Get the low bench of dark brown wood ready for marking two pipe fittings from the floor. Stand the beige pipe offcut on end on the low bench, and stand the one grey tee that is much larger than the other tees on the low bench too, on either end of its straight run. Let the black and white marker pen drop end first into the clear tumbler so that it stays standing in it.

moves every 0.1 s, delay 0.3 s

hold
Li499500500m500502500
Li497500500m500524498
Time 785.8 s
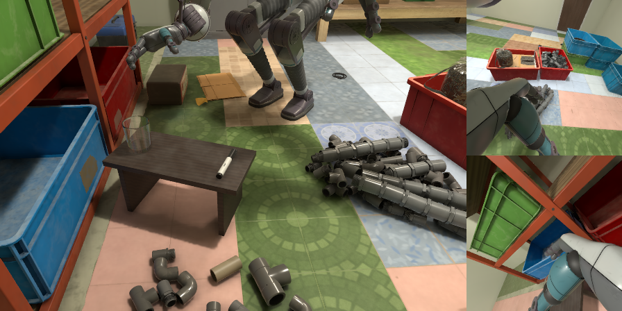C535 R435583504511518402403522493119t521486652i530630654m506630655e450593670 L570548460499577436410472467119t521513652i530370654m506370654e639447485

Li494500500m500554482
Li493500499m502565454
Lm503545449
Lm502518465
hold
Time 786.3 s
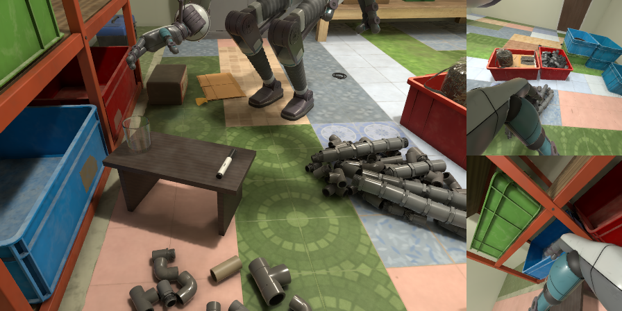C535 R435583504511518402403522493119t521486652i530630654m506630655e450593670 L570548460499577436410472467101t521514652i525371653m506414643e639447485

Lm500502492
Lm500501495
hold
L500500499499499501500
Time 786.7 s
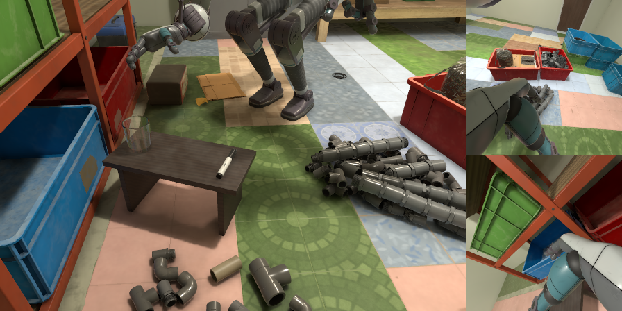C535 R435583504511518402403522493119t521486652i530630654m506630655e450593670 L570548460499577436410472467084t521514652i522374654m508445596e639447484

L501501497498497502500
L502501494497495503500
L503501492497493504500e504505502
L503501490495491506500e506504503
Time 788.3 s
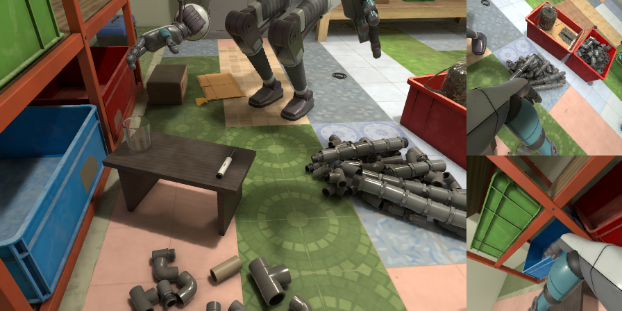C535 R435583505511518402403522493119t521486652i530630654m506630655e450593670 L580553440526555421469427439083t521514652i522374654m508446593e652463490

L510520479489468517500e510530506
L508523480490467517500e508532505
L506525480490466517500e506532505
L504527481490466518500e505531504
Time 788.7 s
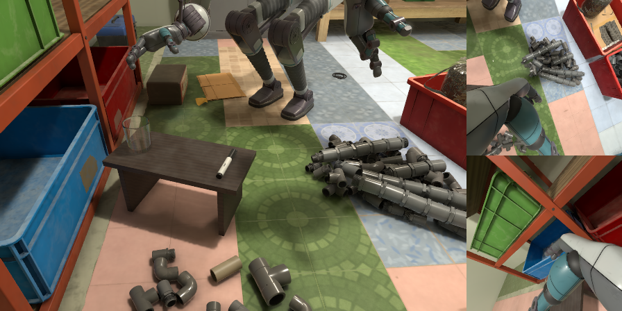C535 R435583505511518402403522493119t521486652i530630654m506630655e450593670 L586560432547551428512416448083t521514652i522374654m508446593e657475493

L501530481491465518500e502531505
L498532481491465518500e501532503
L494534480491462519500e497534501
L493537481493462519500e496533501
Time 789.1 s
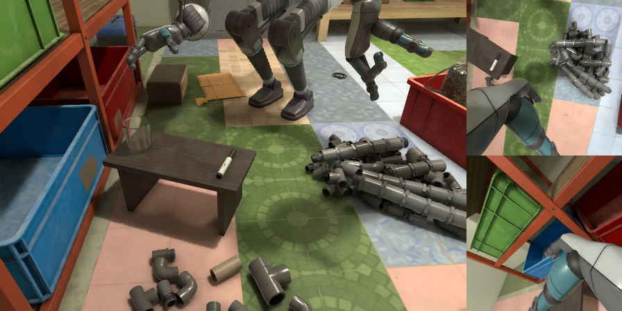C535 R435583504511518402403522493119t521486652i530630654m506630655e450593670 L589571425564556448551418474083t521514652i522374654m508446593e659489494

L489535482494465518500e494529500
L486535483494465518500e492531500
L482536483495465518500e490532500
L479536483496466518500e488531499
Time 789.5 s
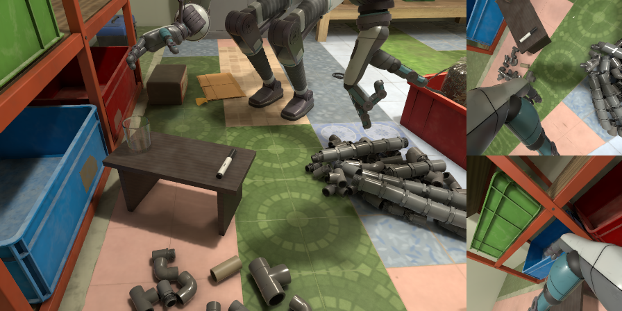C535 R435583504511518402403522493119t521486652i530630654m506630655e450593670 L586586419569569478573433516083t521514652i522375654m508446593e657504495

L475535482496467517500e486530498
L472534483497468517500e484530498
L470533483497468517500e482528497
L469531483498469517500e481527497
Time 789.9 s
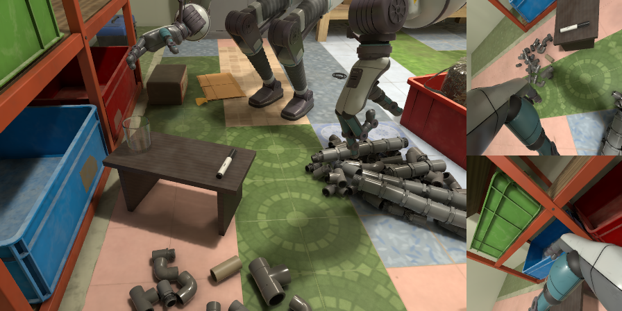C535 R435583504511518402403522493119t521486652i530630654m506630655e450593670 L577600413554584505568453555083t521514652i522375654m508446593e651518494

L467529483498470516500e480525496
L465528483499472515500e478525496
L464525483499473515500e477523496
L464523484500474514500e477521496
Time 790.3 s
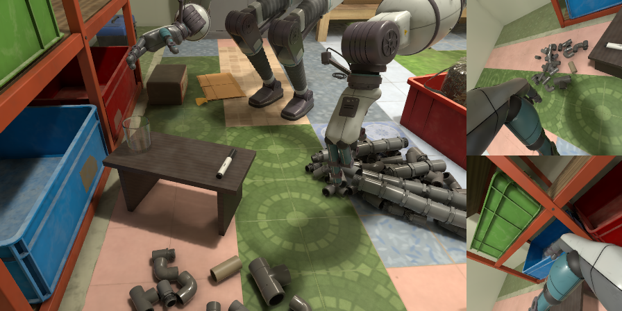C535 R435583504511518402403522493119t521486652i530630654m506630655e450593670 L565612407532593520550466580083t521514652i522375654m508446593e645527493

L465521485500475513500e477519496
L464519486500477513500e477518496
L465516486500478512500e477516496
L466514487500480512500e477514496
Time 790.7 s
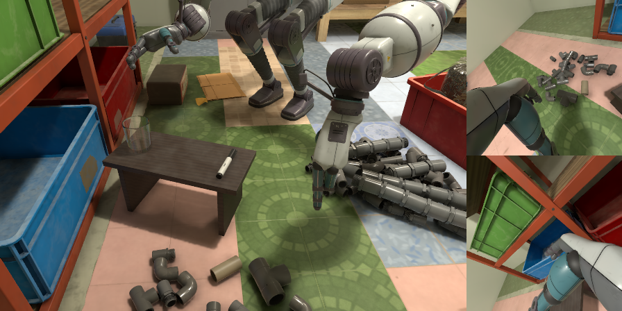C535 R435583504511518402403522493119t521486652i530630654m506630655e450593670 L549622401504596528522472594083t521514652i522375654m508446593e635537490

L468513488500481511500e478513496
L470511489501483510500e479512497
L472509489501484509500e480510496
L474508491501486508500e481508497
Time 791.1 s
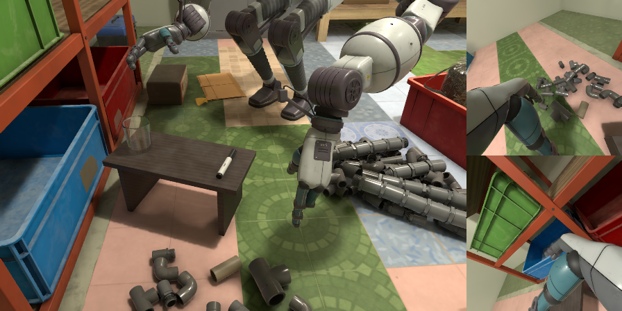C535 R435583504511518402403522493119t521486652i530630654m506630655e450593670 L534629395479594526498473596083t521514652i522375654m508446593e625544488

L476506492500487508500e483507498
L478505493500489507500e484506498
L481504494500490506500e487505498
L484504494501492505500e488504498
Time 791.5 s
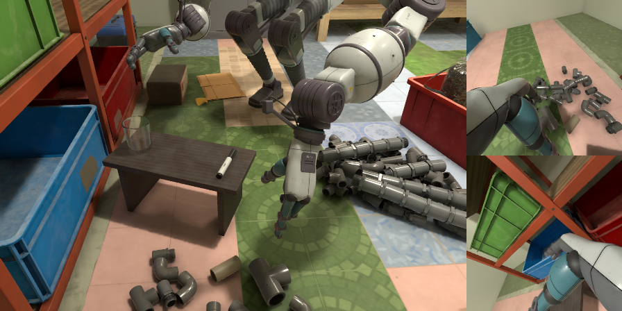C535 R435583504511518402403522493119t521486652i530630654m506630655e450593670 L521632390461590521479469593083t521514652i522375654m508446593e614548486

L487503496501493504500e490504498
L489501497500495503500e493502499
L494501498500496502500
L496500498
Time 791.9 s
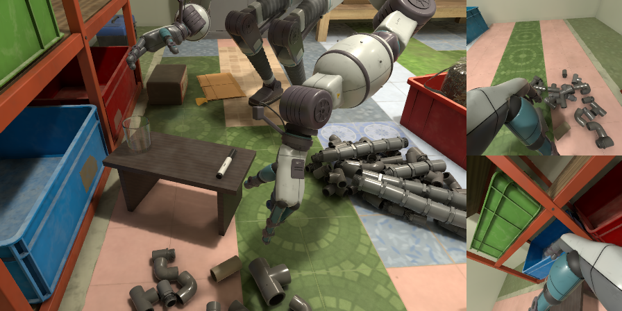C535 R435583504511518402403522493119t521486652i530630654m506630655e450593670 L514633387452586517471466589083t521514652i522375654m508446593e609550485

hold
L499500500
hold
hold
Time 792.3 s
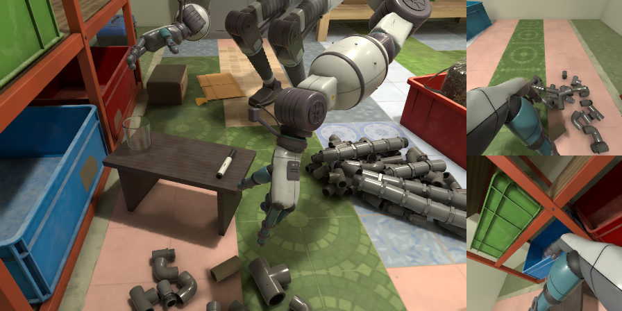C535 R435583504511518402403522493119t521486652i530630654m506630655e450593670 L512634386450585515468465588083t521514652i522375654m508446593e607551484

hold
R500502500 L500503500e497512506
R500509500e500508500 L500509500e491534516
R500516500e500514500 L500518501e484552525
R500519499e501516500 L500520500e479556527
R500514500e501512500 L500516500e476548526
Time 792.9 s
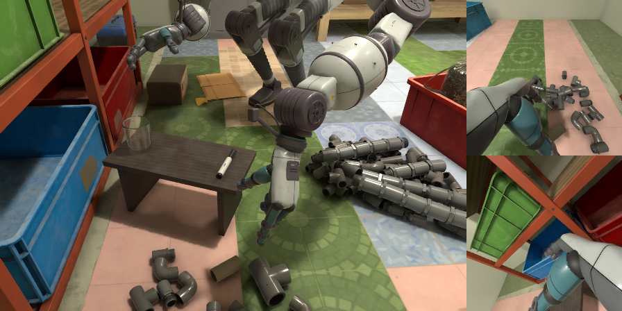C535 R435584505511518402403522493119t521486652i530630654m506630655e450593670 L512634386450585515468466588083t521514652i522375654m508446593e607552485

R500508501 L501509501e477536523
Le485519515
hold
hold
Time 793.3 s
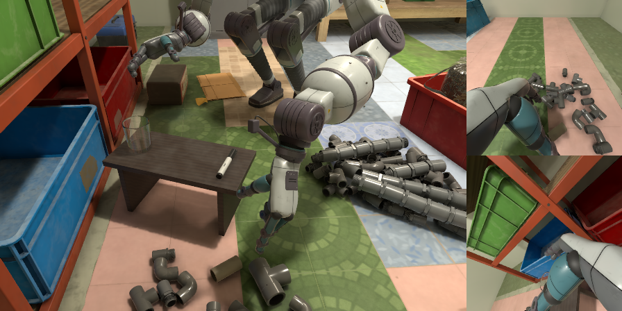C535 R435591504511518402403522493119t521486652i530630654m506630655e451599671 L511641386449585515469465588083t521514652i522375654m508446593e597575497

L500500500
R500500499
L500503500t500497501i500504501
L499508501t500493501i500507500
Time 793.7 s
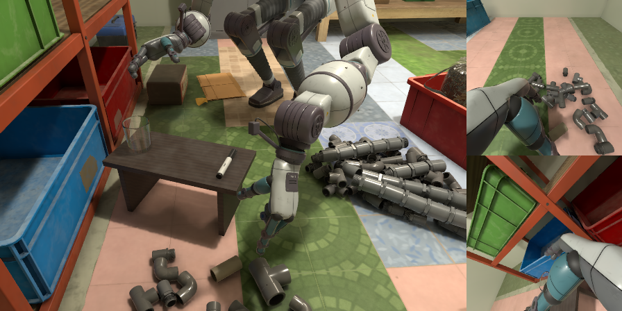C535 R435591505511518402403522493119t521486652i530630654m506630655e451599671 L512641386450585515468466588083t521514652i522375654m508446593e596577498

L498513501499500500500t500491501i500509500
L498515501498499501500t500490500i500508499
L498519502498499501500t500490500i500508499
L498523503498499502500t500490500i500509500
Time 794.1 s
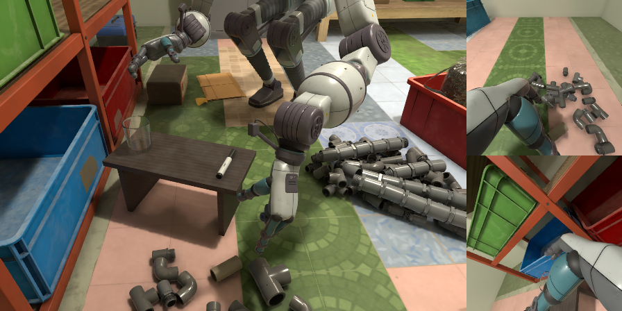C535 R435591504511518402403522493119t521486652i530630654m506630655e451599670 L511643387450585515468466588074t522508653i522382656m508446593e595577499

L497525503498499502500t500490500i500510500
L498526503497499502500t500489500i500511500
L497525502496499501500t500489500i500505500
L497525503497499501500t500489500i500505500
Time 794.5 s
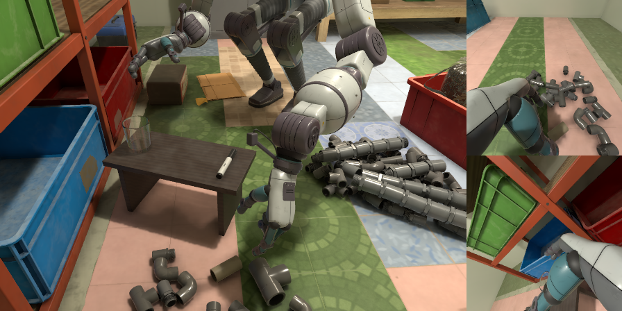C535 R435591504511518402403522493119t521486652i530630654m506630655e451599670 L511649387448585513468467589058t522497653i522392654m508446593e593579501

L496523503497499501500t500498500i500505500m500500499
L498521502497499501500t500487499i501517498m500500497
L498519502498499501500t499500500i500501500m500499500
L498516502498499501500t500497500i499500500m500500501
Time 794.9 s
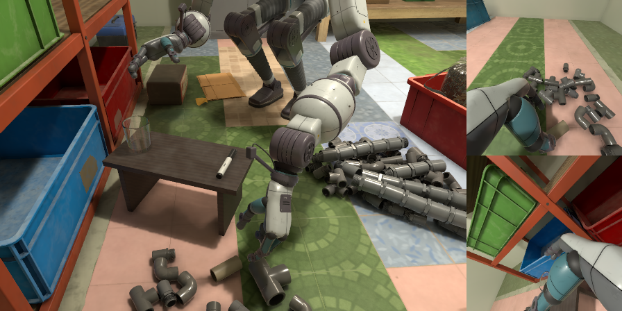C535 R435591504511518402403522493119t521486652i530630654m506630655e451599670 L509661388446584509468470590038t522482653i522402655m508446593e589583504

L499514501t500503501i499493501
L499512501t500501500
L499509500
L499505501
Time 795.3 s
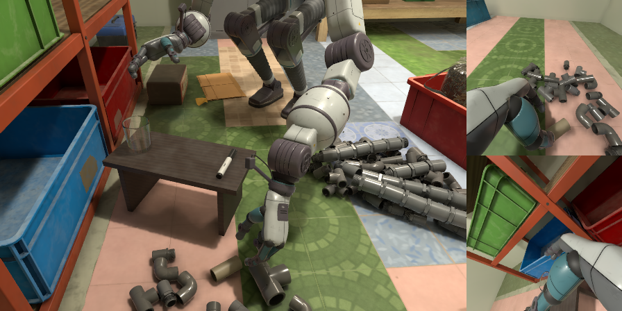C535 R435591504511518402403522493119t521486652i530630654m506630655e451599670 L508668389445583506467472590032t521479653i522408654m508446593e586585506

hold
hold
hold
hold
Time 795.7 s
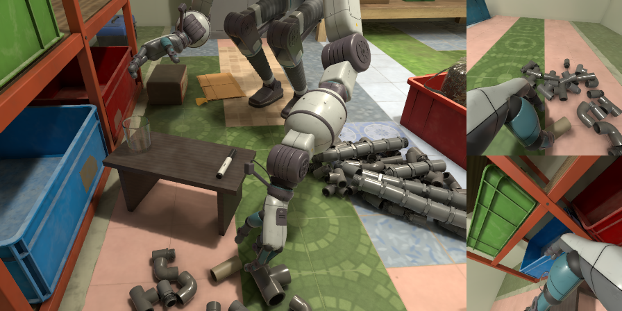C535 R435591504511518402403522493119t521486652i530630654m506630655e451599670 L508671389445583505467473590034t521480653i522405655m508446593e585585506

L494507500
L489515501
L482523502
R500500500 L482527502
L481525502
L485522502
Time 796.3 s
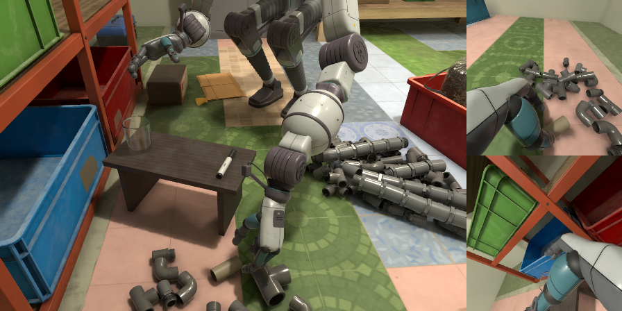C535 R435591504511518402403522493119t521486652i530630654m506630655e451599670 L505675389445583505467473590034t521480653i522405655m508446593e579585505

L489516502
L492511501
L497506501
L498502500
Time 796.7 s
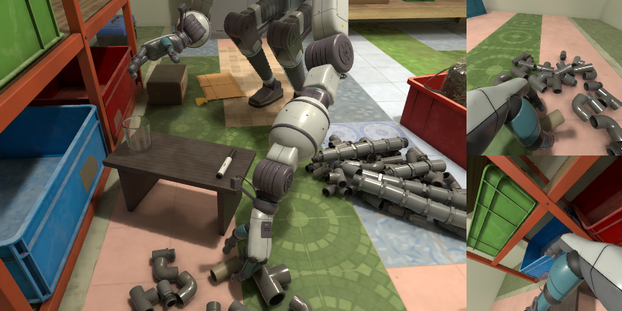C535 R435591504511518402403522493119t521486652i530630654m506630655e451599670 L498685389445583506467472590034t521480653i522405655m508446593e568584503

hold
hold
hold
Lt500496500i500504500
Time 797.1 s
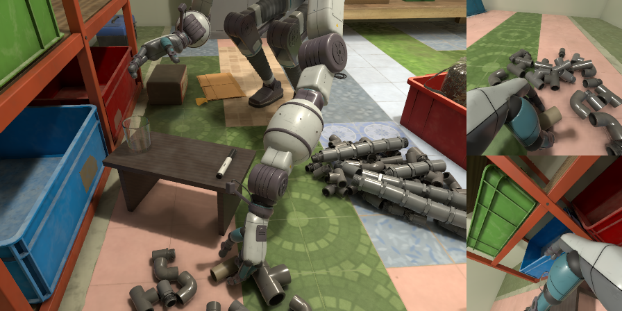C535 R435591504511518402403522493119t521486652i530630654m506630655e451599671 L497687390445583505467473590034t521480653i522405655m508446593e566583502

Lt500494500i500505500
Li500506500
Lt500496500i500506500
Lt500496500i501506500
Li501506500
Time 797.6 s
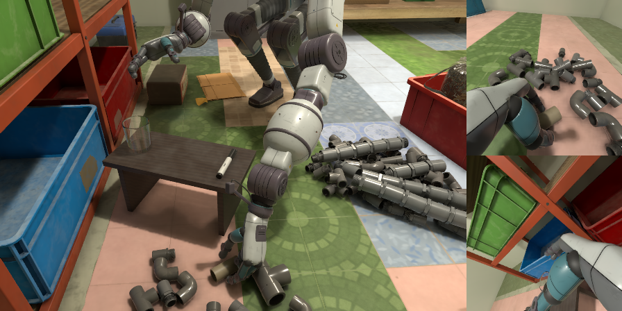C535 R435591504511518402403522493119t521486652i530630654m506630655e451599671 L497687390445583505467473590027t521475653i522409655m508446593e566583502

Lt500496500i501506500
Lt500500499i500501500
Lt501490498i501510497m500500498
Lt502479495i503520494m500501496
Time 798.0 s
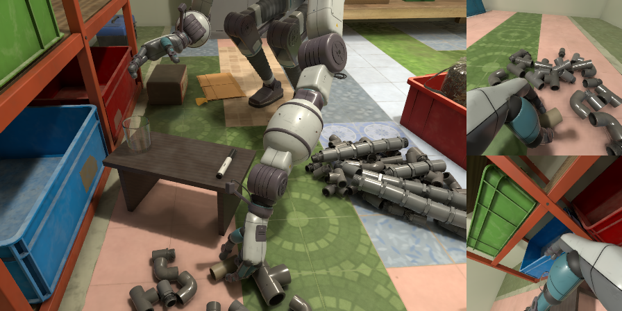C535 R435591504511518402403522493119t521486652i530630654m506630655e451599671 L497687390445583505467473590021t521472653i523415655m508446593e566583502

Lt502472492i504526491
Lt502474493i504525492m500500496
Lt503474493i504526492m500500496
Lm500500496
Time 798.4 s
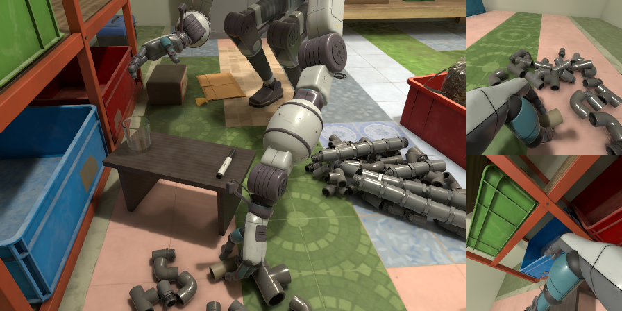C535 R435591504511518402403522493119t521486652i530630654m506630655e451599671 L497687390445583505467473590017t521469653i523418654m508446590e566583502

Lm500500496
Li504526491m500500496
hold
L500499500m500499497
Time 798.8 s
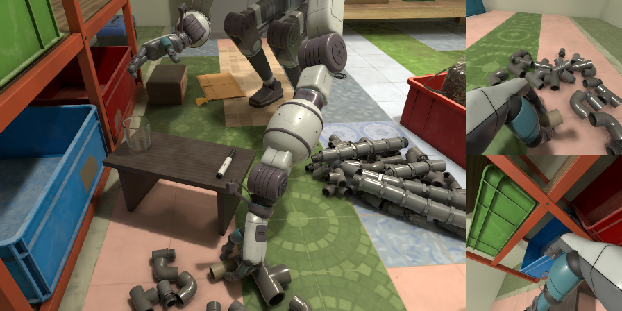C535 R435591504511518402403522493119t521486652i530630654m506630655e451599671 L497687390445583505467473590016t521469653i523418655m509446584e566583503

L500491500
L500480500e520504504
L500465501498501501500m500499498e532507508
L500454503495503503500e539509512
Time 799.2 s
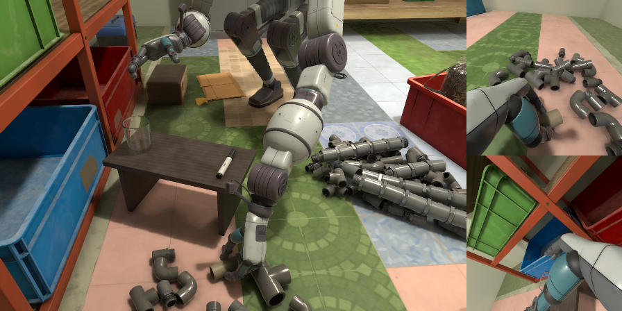C535 R435591504511518402403522493119t521486652i530630654m506630655e451599670 L497686390445583505467473590017t521469653i523418654m509445580e567584503

L499445507488506505500e546511520
L499440509481509506500e549511525
L499442511475510505500e545511529
L498444511472510504500
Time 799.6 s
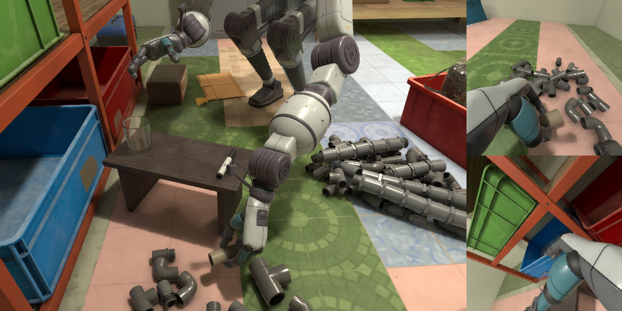C535 R435591504511518402403522493119t521486652i530630654m506630655e451599671 L496669391443582500471480594017t521469653i523418654m509444579e582587508

L497448512471510502500
L496449513470510499500
L496450514470509496500
L495452517471507493500
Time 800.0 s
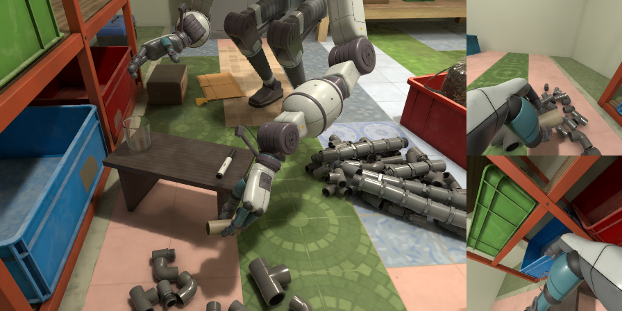C535 R435591504511518402403522493119t521486652i530630654m506630655e451599671 L495646395439577479485514598017t521469653i523418654m509444578e596592521

L494455520472506490500t505474492
L491458525472506487500
L489461528473505485500
L488466533475504483500e491513535
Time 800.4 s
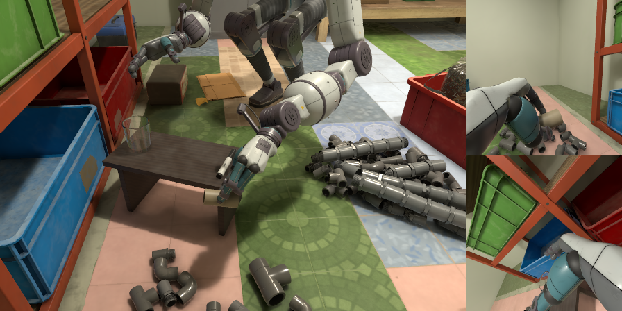C535 R435591504511518402403522493119t521486652i530630654m506630655e451599671 L493626400444570457499552586017t521469653i523418654m509444578e597599535

L486472537477504480500
L486476539478503478500
L484480542480503476500
L483485543482502475500
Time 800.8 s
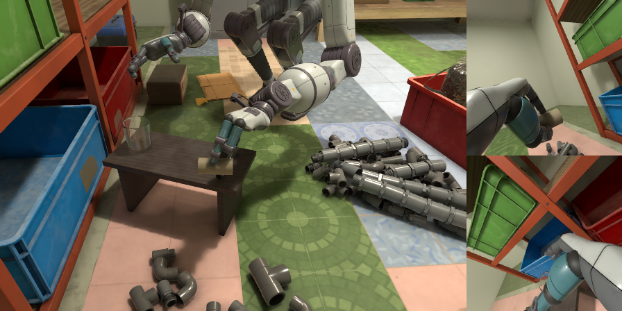C535 R435591504511518402403522493119t521486652i530630654m506630655e451599670 L489611412457564437520575563017t522468652i523418655m509444578e594603548

L483489543485502474500
L482494544487501473500e519494492
L483496543490501471500e519492482
L483499543492500470500e511493480
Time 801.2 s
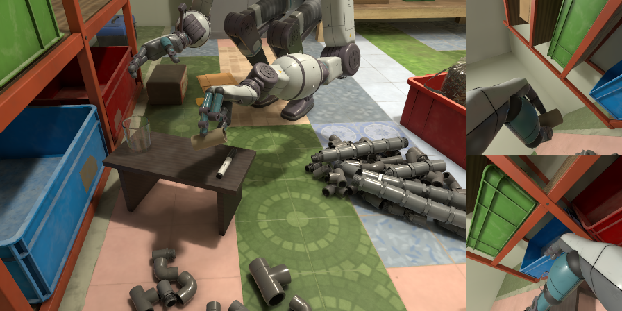C535 R435591504511518402403522493119t521486652i530630654m506630655e451599670 L483604429477558422548576543017t522468652i523418655m509444578e597604556

L483502543495500470500
L483505542497500470500
L484509540500499469500
L484514539502498469500
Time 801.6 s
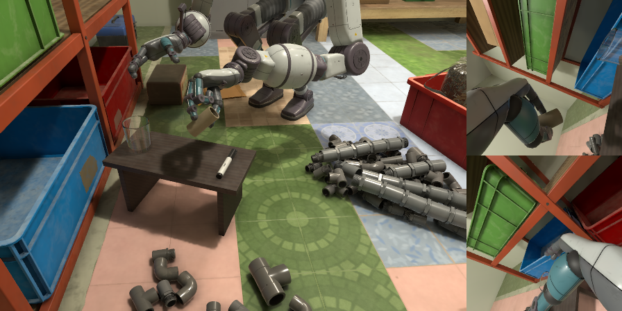C535 R435591504511518402403522493119t521486652i530630654m506630655e451599670 L477603446500553415576555535017t522468652i523418655m509444578e601602549

L484522537504498470500
L485530533506498471500
L488537525507498476500e467505502
L491541518507498482500e474504503
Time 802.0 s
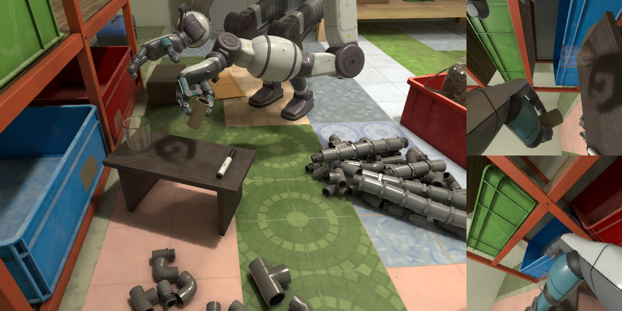C535 R435591504511518402403522493119t521486652i530630654m506630655e451599670 L472608462523549416591519536017t522468652i523418655m509444578e592603547

L496538508505498489500e484502504
L498533504503499494500e491502505
L500526501e498501503
L500520501
